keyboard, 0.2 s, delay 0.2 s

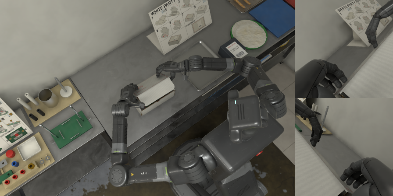R 28 1307 703, -33 93 -14, -88 -25 41, 52, tips 15 13 125, 21 80 126, 4 80 125, -13 80 122, -28 82 109. L -128 1309 602, 26 93 26, 5 25 -97, 48, tips 15 -16 124, 21 -80 125, 4 -78 126, -12 -74 122, -28 -76 110. Base. Camera 2261, -5 91 40, 100 5 0

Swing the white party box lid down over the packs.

R> d24 r15 s2 i1 e4 l1 x6 L> a5 s3 e1 x2
